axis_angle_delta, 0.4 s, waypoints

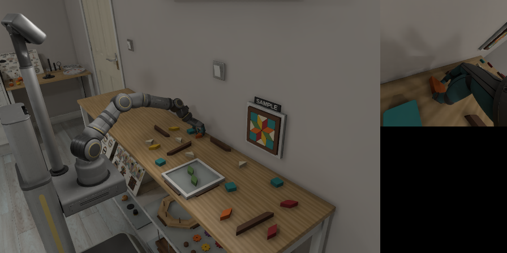R 672 -3 19, 20 5 -98, 44 -90 4, 14, tips 13 19 104, 13 56 105, 6 37 60. Base. Camera -150 -1150 764, 49 75 -44, 82 -57 -5

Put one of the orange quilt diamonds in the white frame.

position: -0.1 -0.1 1.2; gripper: 0.0; thumb: 0.1 0.8 -0.1; index: 0.1 -0.7 -0.1; middle: 0.0 0.0 -0.4
base: 0.0 0.0 0.0
